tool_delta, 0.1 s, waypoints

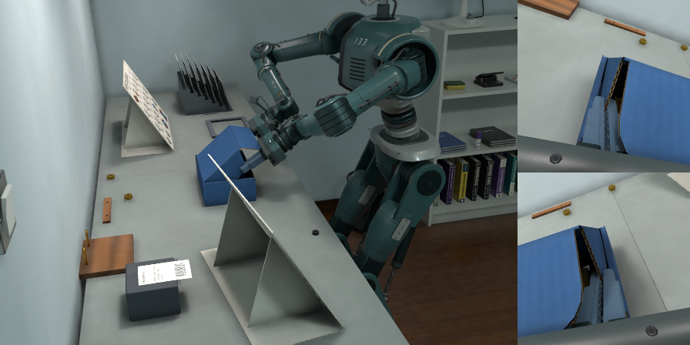R -105 682 1802, -84 51 -17, -16 7 99, 2. L -68 680 1596, -84 51 -18, -24 -6 97, 2. Base. Camera 786, -2 40 92, 100 4 0

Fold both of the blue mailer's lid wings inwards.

R500502500499498502498 L499498501501498500514 B500500500
